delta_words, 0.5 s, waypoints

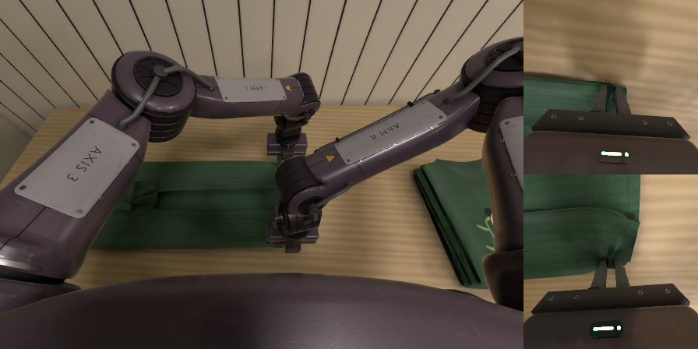R 66 586 154, 0 100 1, 100 0 1, 14. L 70 585 406, 0 100 0, 100 0 0, 14. Base. Head 0 58. Camera 602, 0 85 53, 100 0 0

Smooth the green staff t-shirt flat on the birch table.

R left 5 down 2 tipaway 0 close 8 L left 7 down 3 away 1 tipaway 0 close 9 B500500500 E499500
